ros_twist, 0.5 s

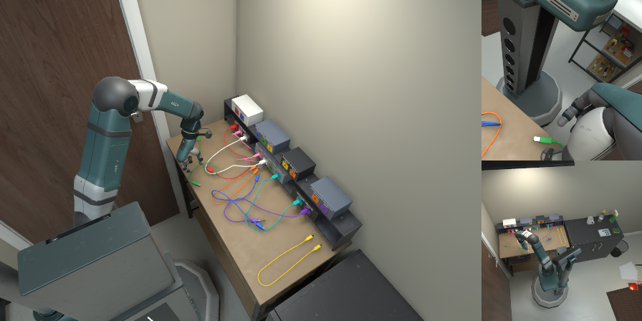R 237 -356 127, -17 -31 -94, -10 95 -29, 23, tips 15 21 125, 15 74 126, 7 44 74. Base. Camera -439 -143 977, 55 -35 -76, -51 -86 3

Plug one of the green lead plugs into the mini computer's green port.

twist: {linear: {x: 0.068, y: 0.090, z: -0.020}, angular: {x: -0.73, y: -0.30, z: -0.73}}
gripper: {position: 0.017}
thumb: {thumb_x: 0.000, thumb_y: 0.001, thumb_z: 0.002}
index: {index_x: 0.000, index_y: 0.001, index_z: 0.002}
middle: {middle_x: -0.002, middle_y: 0.000, middle_z: 0.000}
cmd_vel: {linear: {x: 0.000, y: 0.000}, angular: {z: 0.000}}
